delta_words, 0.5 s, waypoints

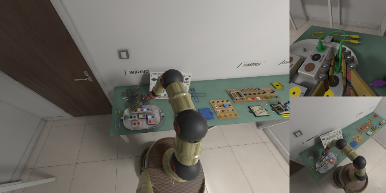R -115 855 428, -80 47 -37, -42 -1 91, 10. Base. Camera 932, 0 83 55, 100 0 0

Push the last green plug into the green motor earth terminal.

R down 16 tipaway 0 close 5 B500500500
